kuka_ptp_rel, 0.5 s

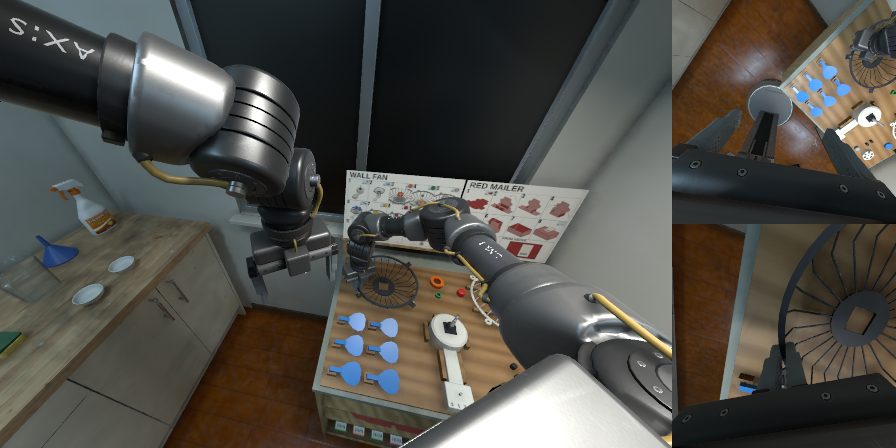R joints 75 28 -108 68 -62 -3 132, 573 -296 920, 0 0 -100, -2 -100 0, 7. L joints 139 -10 -113 106 -44 38 -148, 382 -61 1302, 0 0 -100, 0 -100 0, 110. Torso joints 930. Base. Head -22 39. Camera 130 -32 1637, 72 -29 -63, -37 -93 0

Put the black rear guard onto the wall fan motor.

R: PTP_REL {A1 7.35, A2 7.73, A3 3.17, A4 17.53, A5 -8.27, A6 -1.29, A7 8.35}
R: GRIP(0.0)
L: PTP_REL {A1 -0.01, A2 -0.06, A3 0.02, A4 0.00, A5 0.00, A6 -0.03, A7 0.05}
